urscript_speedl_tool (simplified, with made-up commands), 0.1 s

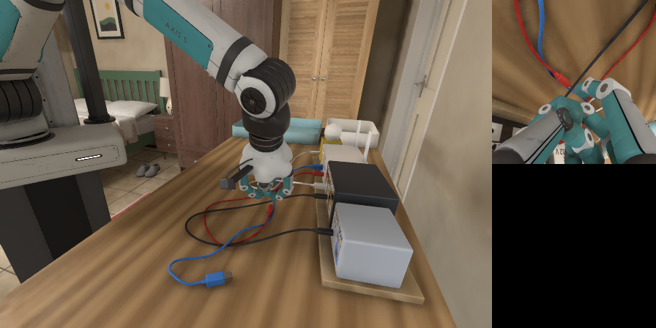R 47 269 462, 7 92 38, 16 -39 91, 24, tips 0 32 88, 15 -5 146, -3 -12 124, 9 -13 107, -15 -5 147. Base. Camera 1162, 0 40 92, 100 -1 0

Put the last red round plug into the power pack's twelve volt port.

speedl(in_tool([-0.002, -0.004, 0.009, 0.00, 0.00, 0.00]), a=5)
rq_move(204)
set_thumb([0.000, 0.000, 0.000])
set_index([0.000, 0.000, 0.000])
set_middle([0.000, 0.000, 0.000])
set_ring([0.000, 0.000, 0.000])
set_little([0.000, 0.000, 0.000])
set_base([0.000, 0.000, 0.00])
